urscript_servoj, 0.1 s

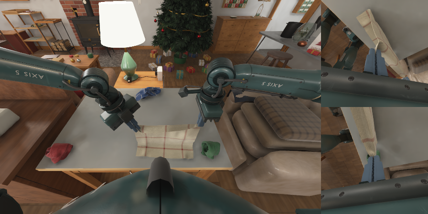R joints 91 45 -90 119 -89 90 -17, 386 -154 959, -1 0 -100, 100 0 -1, 2. L joints 121 40 -128 124 -71 45 113, 365 92 957, 0 -35 -94, 69 -68 25, 2. Torso joints 390. Base. Head 0 45. Camera 110 0 1320, 71 0 -71, 0 -100 0
servoj([1.5839, 0.7895, -1.5787, 2.0692, -1.5563, 1.5714, -0.2962]) # right
rq_move(251) # right
servoj([2.1097, 0.7045, -2.2326, 2.1664, -1.2363, 0.7814, 1.9657]) # left
rq_move(251) # left
set_torso([0.390])
set_base([0.000, 0.000, 0.0000])
set_head([-0.0007, 0.7864])

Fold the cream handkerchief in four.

servoj([1.5559, 0.7609, -1.6073, 1.9789, -1.5980, 1.5347, -0.3570]) # right
rq_move(250) # right
servoj([2.0395, 0.6758, -2.2347, 2.0716, -1.2400, 0.7681, 1.9051]) # left
rq_move(248) # left
